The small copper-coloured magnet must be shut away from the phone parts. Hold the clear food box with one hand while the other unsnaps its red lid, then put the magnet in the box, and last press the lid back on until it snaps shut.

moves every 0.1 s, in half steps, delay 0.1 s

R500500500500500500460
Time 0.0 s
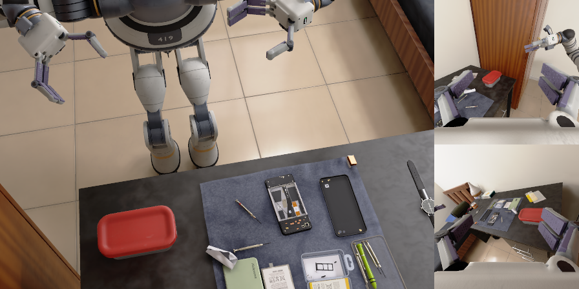C557 R428680409567529432427540445120e333693470 L512676431420507441441495580120e583699522

R514506498500498502460 L507506495500496500500
R536516496498494504460 L521516488502488502500
R562530493497492506500 L536530478502478502500
R581540491497488508500 L547540470502468502500
R594546491497486510460 L555544468504464504500
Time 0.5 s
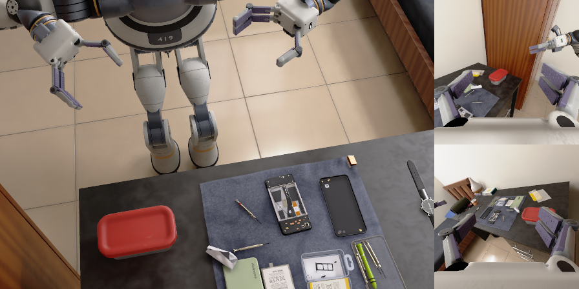C557 R440686407570532436428536440090e338689460 L518682427429507430429493570120e582702526

R600548491495486511460 L558546465504464504500
R582540493495488509460 L549538472504470502500
R554526496499492506460 L532524482502480502500
R532516498498494502463 L521514490500486502500
R526514499498496502500 L517514492502488500500
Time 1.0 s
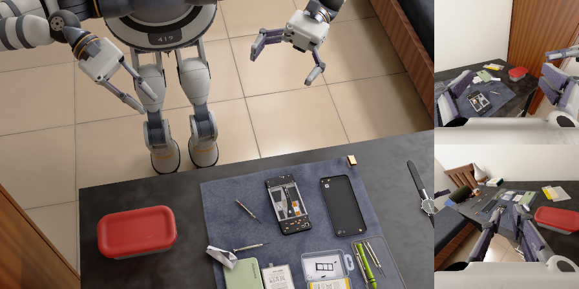C557 R459695406573535442432529433000e350685444 L529690420447507415415490552120e581703531

R528514497498496504500 L517514492502488500500
R528514497498496504500e514498484 L521514492500488502500e495468513
R528514497500496502500e522506477 L519514490502490502500e496448515
R530514499498496502500e514508482 L519514490502488502500e493436511
R534514496498494504500e529502475 L521516488500486500500e491428507
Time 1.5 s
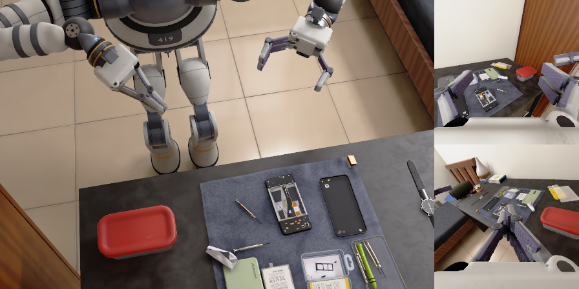C557 R467699405574536444434526429000e357685438 L534694418457507410410488542120e580694534

R536518496498494504500 L519520490502486500500e488426499
R536518496498494504500 L519518488502488502500e485428494
R536518496498496504500 L519520488502488502500e486438487
R544520497498494504500 L520522486502486502500e488444481
R568532492497490506500 L534530480504476502500e495464476
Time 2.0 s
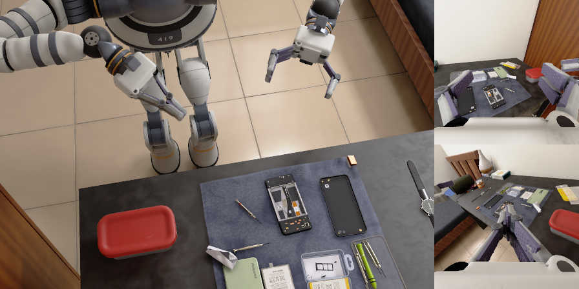C557 R479705404576540448438522425000e366686431 L541700414470508405405486528120e577676531

R585542490497486510500 L543538475508470501500e508504479
R582540493497488508500 L542538479516474502500e515532488
R570534494497490506500 L533530486521482504500e515542494
R564530495497490506500 L525524487521488504500e515544494
R572536494497488508500 L524528485523488505500e514550484
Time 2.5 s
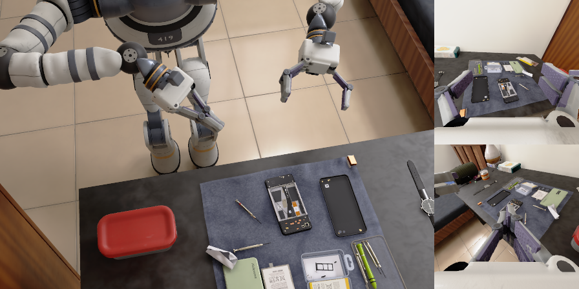C557 R498714402578544455444515419000e386688422 L550707409488521403402482509120e580683527

R579540491497488508500 L524530485527486505500e516556478
R587542490497486510500 L524532485529484505500e514560468
R593546489495486511500 L526536485531484507500
R598548491495486511500 L529536487533482506500
R598546491495486511500 L529534489533482506486
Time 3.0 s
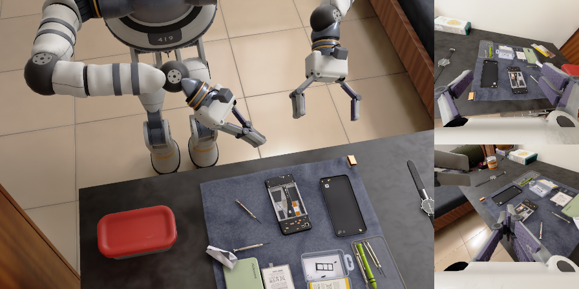C557 R522726399578551463453508412000e410690421 L557716405499546411403476489120e584699518

R597546489495484511500 L529534493534488502500e502538447
R595548489495486511500 L532534494536498498472e498522450
R585550490495488509500 L530532497536502496500e496512450
R570558492497490506500 L530532501536502496460e497506456
R544556495498494502500 L530530503536502496470e495500454
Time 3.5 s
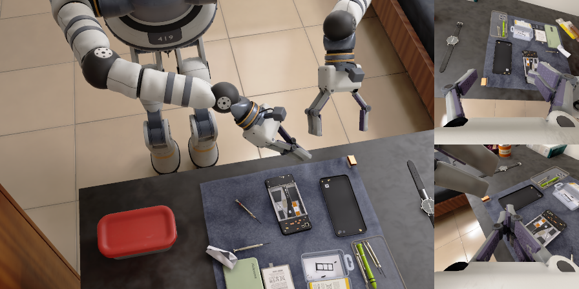C557 R546740397577557472465501406000e437696428 L565725404503572431404483479084e583705505

R520554498498498500500 L530532503538504494480e492498449
R504540496 L528530503536504494500e493490453
R498530496 L530530503536502494485e491486453
R500522498 L530528503536500494500e486494447
R500518500 L528526503534502494494
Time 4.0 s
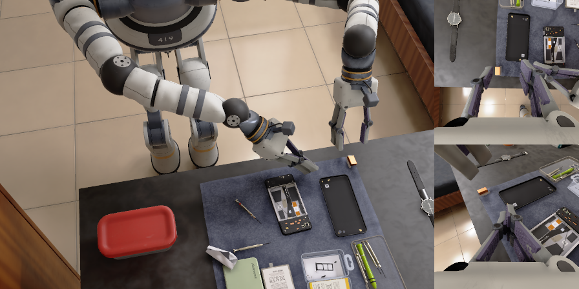C557 R549750397577557472466500406000e441703430 L574733405504591459403494478053e581703491

R500516500 L525526503528502495500
R500508500 L518516502520500498500
L510510499512500499500
hold
hold
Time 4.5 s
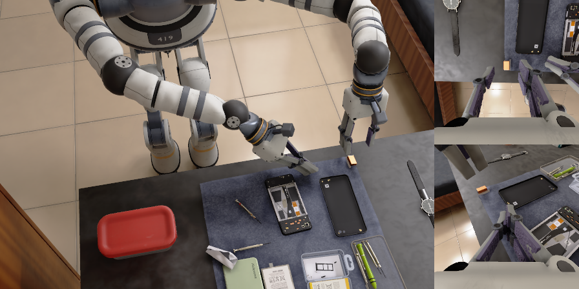C557 R549752397577557472466500406000e441703430 L577737405505597475402499480048e578703484

L502500500
hold
hold
R500514500 L502522498500498498500
R500518500 L503546494
L503554492
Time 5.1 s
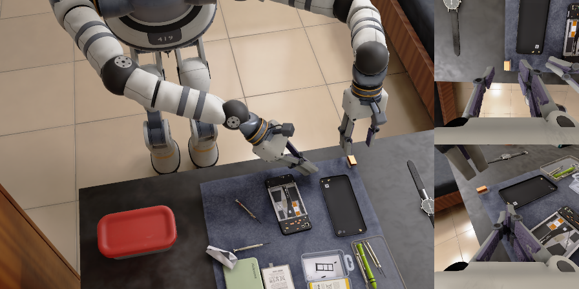C557 R549752397578556472466500406000e441704431 L577740405506597475402501479048e579704484

L501552494498500500500
L502544498
L502536498
L502520498
hold
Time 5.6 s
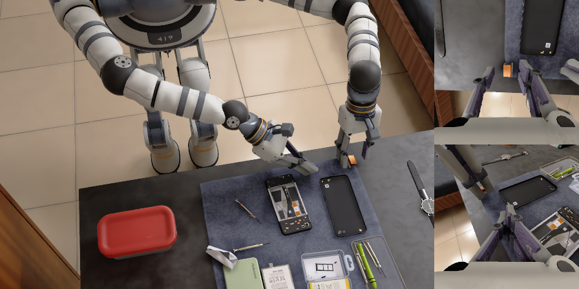C557 R549752397578556472466500406000e441704430 L578752405506596474402501478048e579707486

hold
L502500498500500500460
L502500498500500500460
L502502498500500500460
hold
L502502498500500500463
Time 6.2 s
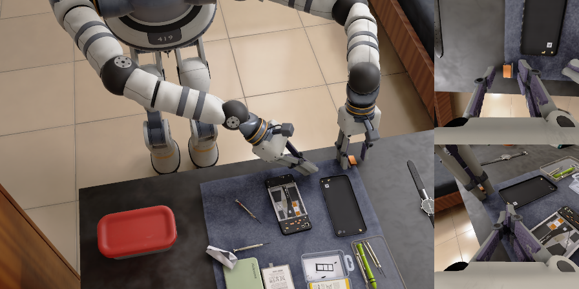C557 R549752397578556472466500406000e441704430 L578752405506596474402501479026e579707486

hold
hold
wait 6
L504502498
L504504498
hold
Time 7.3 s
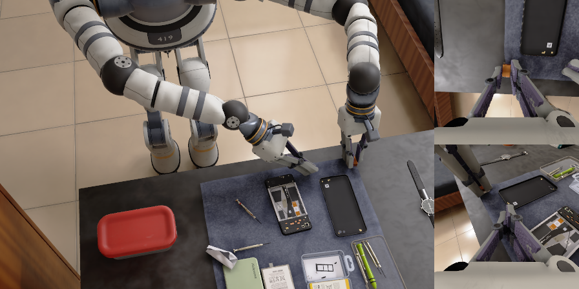C557 R549752397578556472466500406000e441704430 L578752404506596474402501479017e579707486

hold
hold
L510496501502502500500
L521490504502506500500
L523490503500510500500
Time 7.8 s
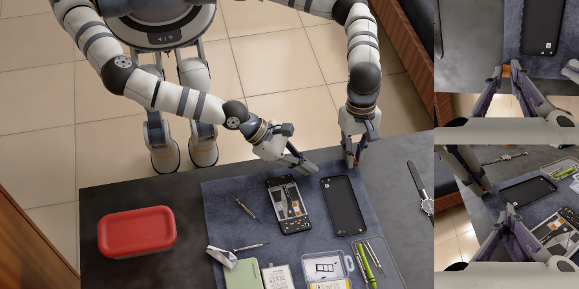C557 R549752397578556472466500406000e441704431 L579751405506597474402500480017e579707486

L523492505500512500500
L525492505500514500500
L525492505500516500500
R498518498 L525490505500516498500
L527490507500514498500
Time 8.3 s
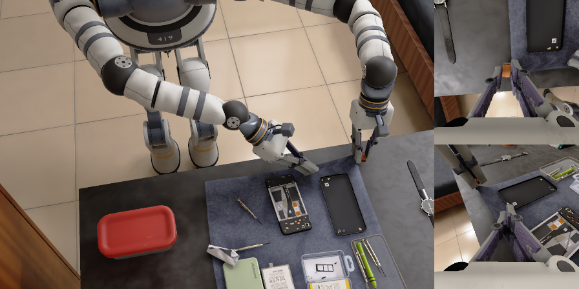C557 R549752397578556472466500406000e441704431 L584749406501596474400499494017e580706488

L527492507500512498500
L527494505502508496500
L521496504502504496500
hold
L500500498
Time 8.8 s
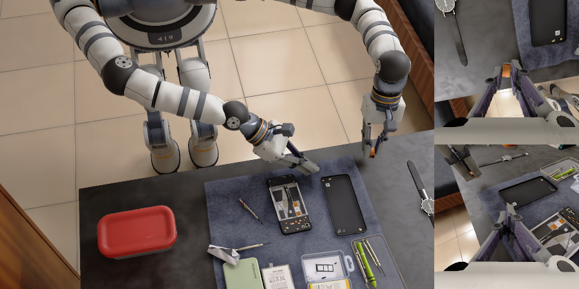C557 R549752397578555472466500406000e441704431 L588747407500596474400500502017e580705488

hold
hold
hold
R489496495503500506511
R481470492503500506531 L498500496
R475438489 L479486492500506500500
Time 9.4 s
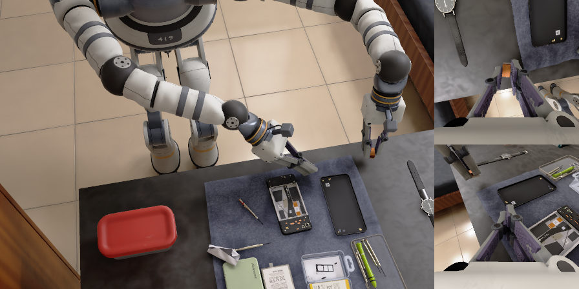C557 R547747396577557472466500406000e439702429 L588747407499597474400500503017e580705488

R462426486500498502540 L458472487500514500500
R439438477500494502540 L435464479500520500500e489498471
R420460469500492502540 L416464469500524500500
R407472464502492502535 L406474466502530500500
R405478463502492502528 L401486465502532500500
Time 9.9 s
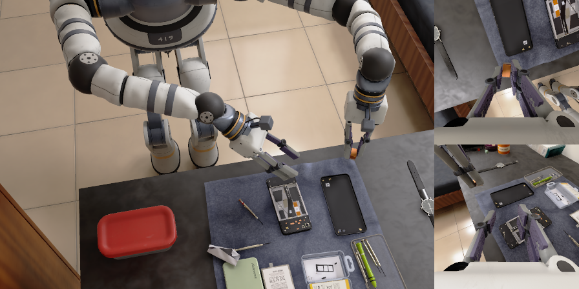C557 R530735389577558475470499405054e421693422 L570738401495597474403501522017e576703480

R403482461502490502500 L397498465500532502500
R401482459502490504512 L393504462498534502500
R401482461502490504500 L395508464498534500500
R401484461500490504511 L395508464500534500500e458508446
R399488459500492502500 L393506464500534502500e449508439
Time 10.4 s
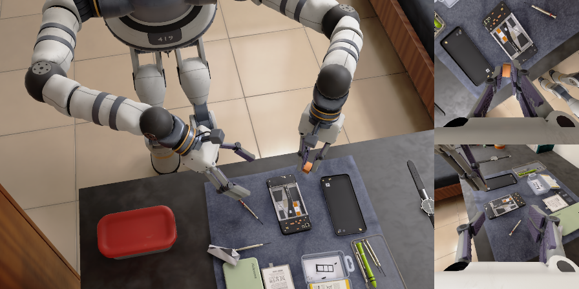C557 R504730378578560482478499402093e399696420 L542739390487597477414501552017e567704465

R401492461502492502507 L395504464500532502500
R401496461502490502500 L395504464498532500500
R401500461500490504506 L397506463498532500500
R399504459500492504500 L399508465498532500500
R399504459502492502506 L406508466498530500500
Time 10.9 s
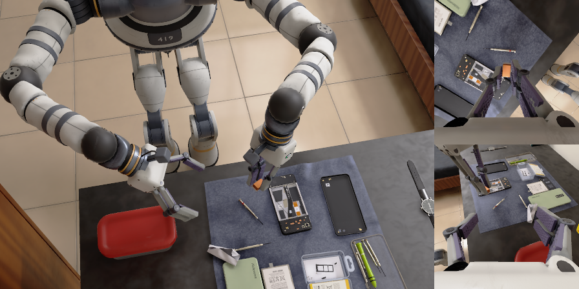C557 R475729366577562489486499401109e385700421 L511741379480597484436500577017e550703450

R399506461502492502500 L429512474498522500500
R399504461500492504505 L452516483498516500500
R403504461500492504500 L471520489498510502500
R414504466500492502500 L477524493500506502500
R433504473500494502500 L481528492500506500500
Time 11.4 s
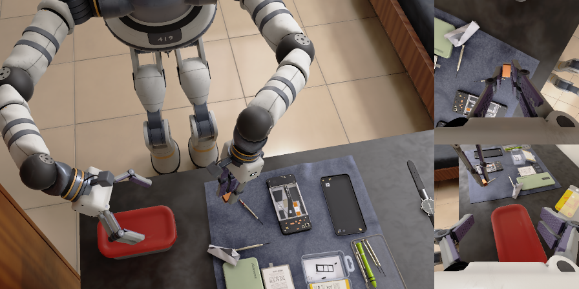C557 R451730357577563494493500400118e382702422 L500745376478596486446500584017e539704444

R454502481500496502500 L481530492
R477500491 L485528494498504500500
L485526496498506500527
L492516497
hold
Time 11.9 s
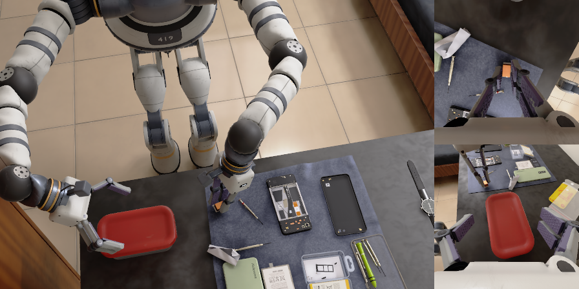C557 R445730354577564496495500400118e384701422 L496752374478596486450501586017e536706443

L500500500
hold
hold
hold
hold
R498500500 L500496500
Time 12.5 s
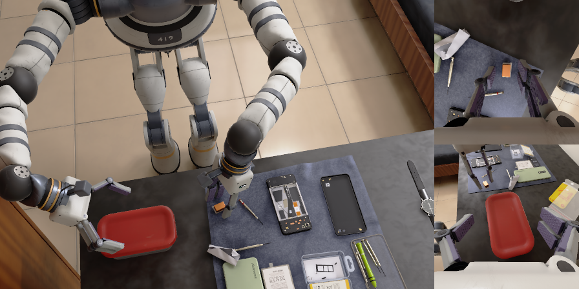C557 R445730354577564496495500400118e384701422 L496752374478596486450501586044e536706443

L500476500
R500500500 L500454500
L500448500
L500456500
L498474500
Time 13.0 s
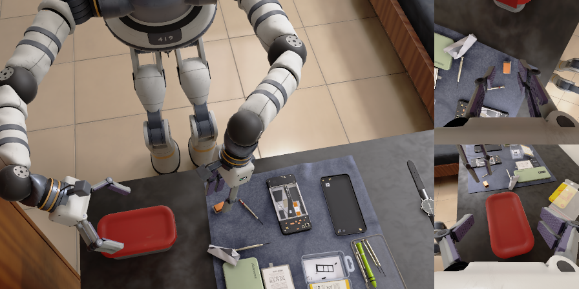C557 R445730354577564496495500400118e384701422 L496741374478596486450501586044e535701443

hold
hold
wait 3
L498500502
hold
hold
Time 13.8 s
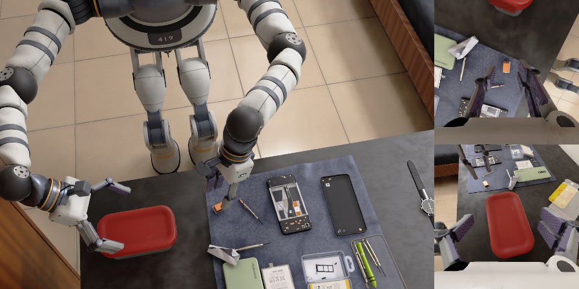C557 R445730354577564496495500400118e384701422 L496741374478596486450501586044e535700443

hold
R509520495502498500500 L494500503499502506505e506514503
R521542492502496502500 L489500505496504515513
R527550493 L483502508491504523500
R528544497 L479500510487506530522
R524538499 L475498513488506532500
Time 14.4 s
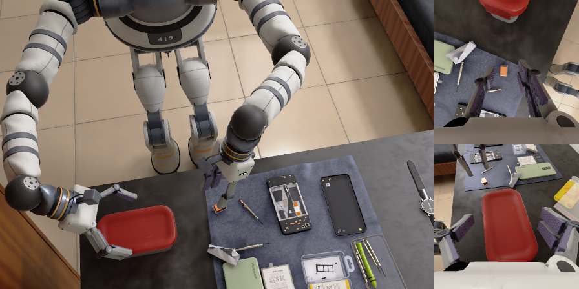C557 R449738353576564498497501400118e391704420 L493741376466592482452499588057e542707445

R520532502 L475500513488506532509
R509518511500496500500 L475502513486508532500
R499506522500490500500 L474500515486508534508
R491500529500488500500 L476502515488508534500
R490500535500486500495 L475506513488508534506
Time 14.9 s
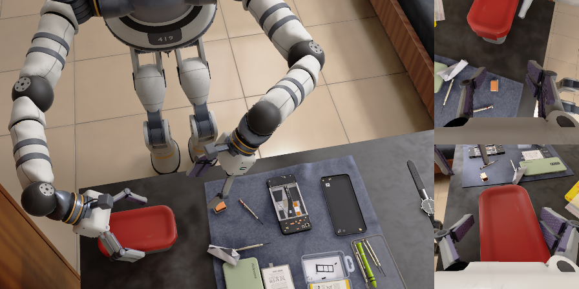C557 R452744356576565501501500400118e389707421 L486741379439575474458498591083e550718453

R488500540500482500500 L473512513488506534500
R489500542500482500490 L476514515486506534506e520542530
R489500542500482498500 L476516515486508534500e518536530
R489500542502482500467 L476516515486508532506e509538527
R487500542502480500500 L476516515486506532500e501546526
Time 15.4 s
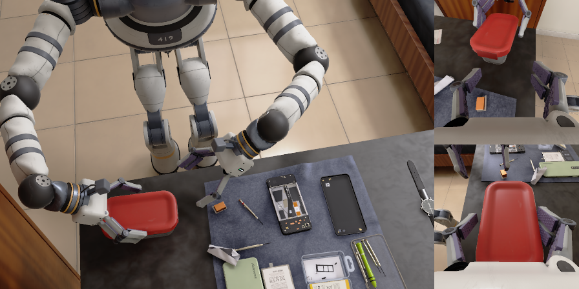C557 R449744367575564512516500401105e381708423 L479744383418550470465498594099e554729460

R489500542502480500500 L477514513488506532503e495546523
R488500538502484500500 L477516509491506527500e492534515
R491500531500486500500 L476518505492504519500e489524507
R494502519 L476520499495502511500e484518500
L475520495
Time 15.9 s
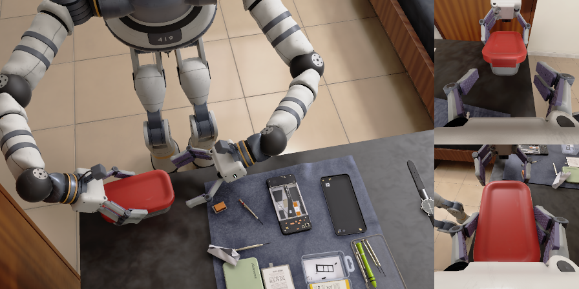C557 R446744376573565523530500405097e376709425 L472748385408527471469500595106e552738464

L483514496
hold
hold
hold
L485506496
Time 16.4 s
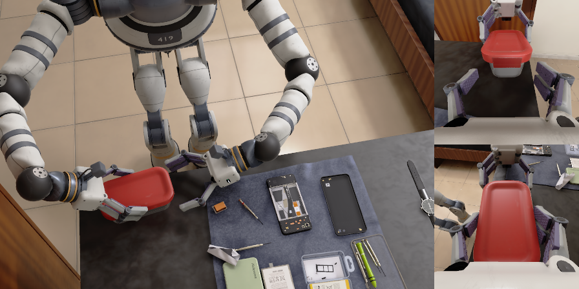C557 R446744377573565523531500405097e376709425 L469750384408526471470500595106e550739463

L471512491
L464510488
L471506489
L483502496
hold
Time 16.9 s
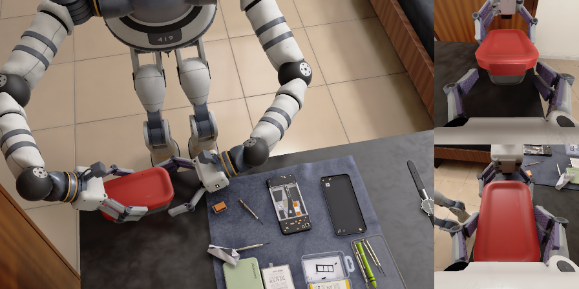C557 R446744377573564523531500405097e376709425 L462752382408526471470500595106e545740460

L500500500
L500502498500500500460
L500500498500500500460
L500500500500500500460
hold
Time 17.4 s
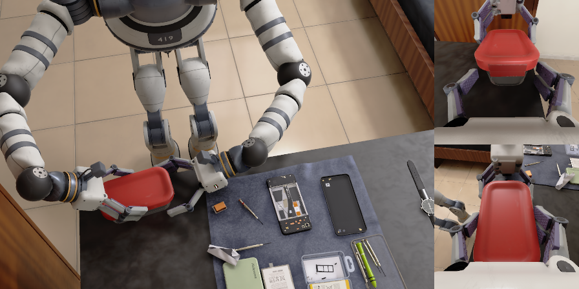C557 R446744377573565523531500405097e376709425 L462752382408526471470500595105e545739460

hold
L502500500500500500470
hold
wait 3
R500488500
R500472500
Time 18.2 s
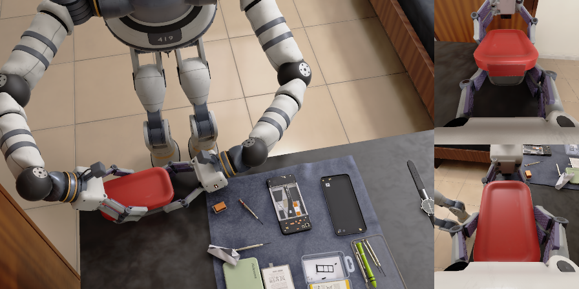C557 R446744377573565523530500405097e376709425 L462752382408526471470500595078e545740460

R500456502
R499454508 L500500500500500500528
R490464533
R479476565
R472490586502498498500
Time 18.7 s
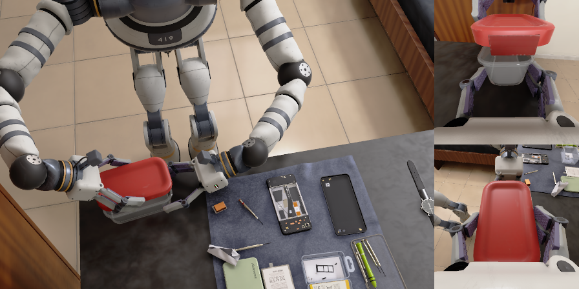C557 R445734382572565523530499405097e367705428 L463752382408526471470500595078e545739460

R468496594
R469498596
R471498596 L502500502
R472498592 L521496508
R473498584 L542490513
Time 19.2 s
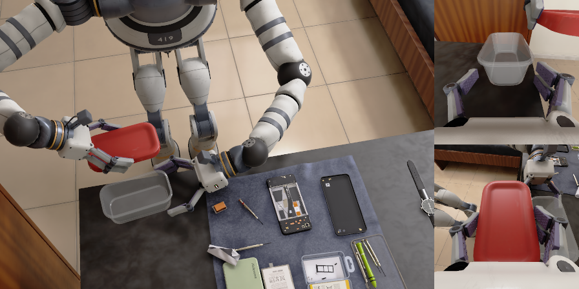C557 R436733407573565522530499405097e347705444 L463752382408526471470500595106e546739461

R479498567 L556474518
R487500544 L560460517500500498496
R493500523 L549452508503498492500
L532456500506498485489
L523470491509498477500
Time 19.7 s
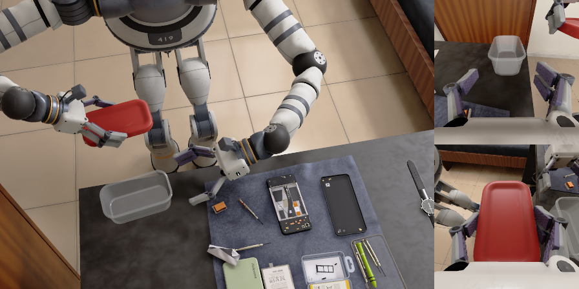C557 R432733420573564524531500405097e341704452 L477743386410530470468500595098e557732464

L520488486513498470493
L520496484514496468500
L520496484512496466493
L522496483512496466500
L522496485512496466493
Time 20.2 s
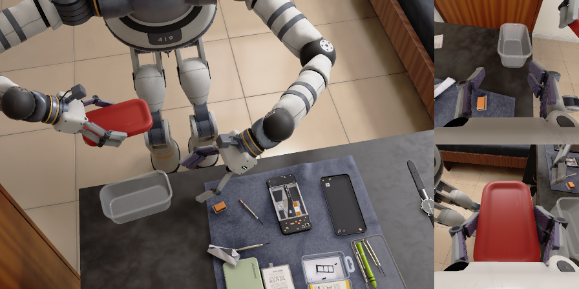C557 R432733420573564524531500405097e342704452 L483740382423557472465498594080e557717457

L520496486512496466500
L522496485514494466493
L520496486514494466500
L520496486512496466492
L522494483512496464500
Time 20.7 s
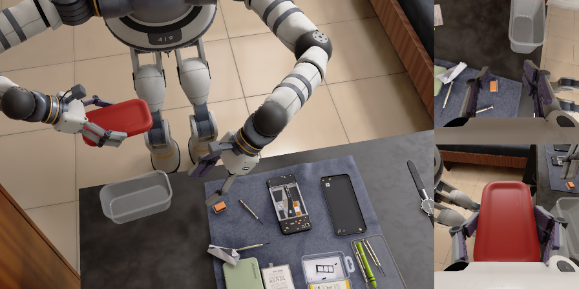C557 R432733420573564524531500405097e342704452 L489739378448583479460497592057e549704449

L522494483512496466494
L519496486512496468500
L519496488511496471500
L513496490507496475497
L509498493504498483500
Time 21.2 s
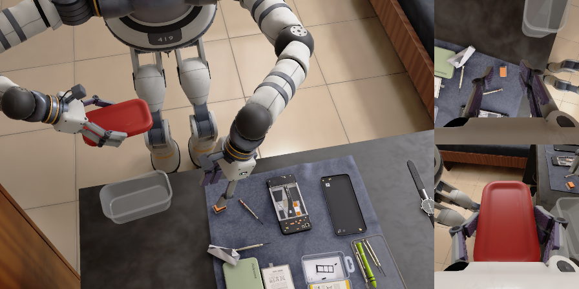C557 R432733420573564524531500405097e342704452 L495738374473596488456499590048e535695443

L504500498503498492500
hold
L500500500
hold
L500504498
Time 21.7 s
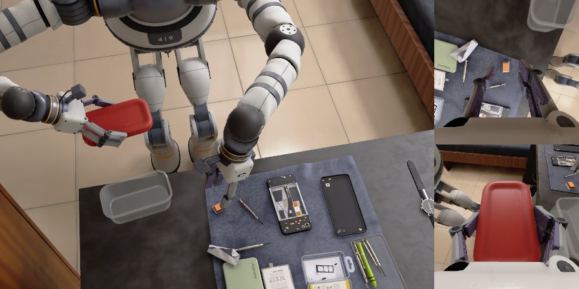C557 R432733420573564524531500405097e342704452 L495738374477597489455499589048e533694442

L500522498
L502540500500502500500
L502546500498502500500
L502546500
L500542500
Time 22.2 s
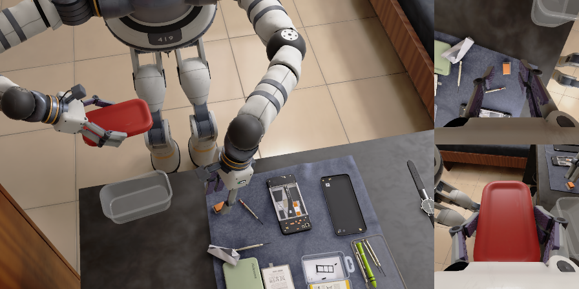C557 R432733420573564524531500405097e342704452 L496747374477597488456500590048e535699442

L500534500
L500518500
L500506500
hold
L500500500500500500460
L500500500500500500460
L500500500500500500460
